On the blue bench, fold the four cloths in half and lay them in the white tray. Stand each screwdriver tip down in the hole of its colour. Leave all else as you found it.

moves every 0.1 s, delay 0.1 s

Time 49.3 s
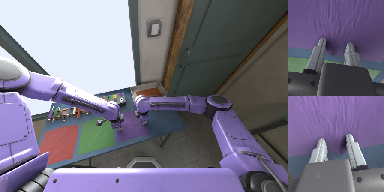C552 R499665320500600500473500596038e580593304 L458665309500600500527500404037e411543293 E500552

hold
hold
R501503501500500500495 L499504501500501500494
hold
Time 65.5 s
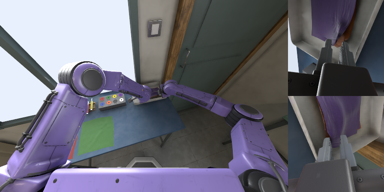C552 R533656377486585550477448582018e602595294 L492656365486585550523552418018e458548299 E500552

R502488491495500499500 L502487491495500499500
R502486491494500499510e502494500 L502486491495500498510
R502484491491500497500e497493504 L501484491491500498500
R500483489486500496508 L499482489486500496508
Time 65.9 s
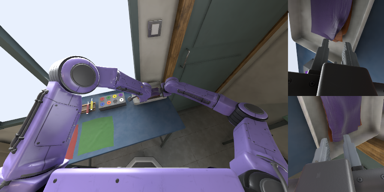C552 R534651373487588545476453585028e604592293 L493652362487588545524547415028e455545298 E500552

R497481489483500495500 L498481489483500495500
R495479490483500495504 L496480490483500495504
R495482491486500496500 L495483492485500496500
R496485493489500497500 L496486493489500497500
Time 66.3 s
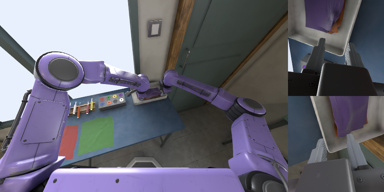C552 R534645370492596528474471592040e600587297 L493645358492596528526529408040e445544299 E500552

R498491495493500498500 L498491495493500498500
R499495498
hold
L500500500
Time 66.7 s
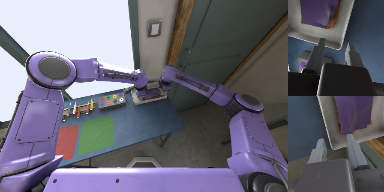C552 R533642368495598520473479594040e597584299 L492642357495598520527521406040e440544300 E500552

hold
L500500500500500500493
L501502505
L502506512500500500487
L503510520e506520509
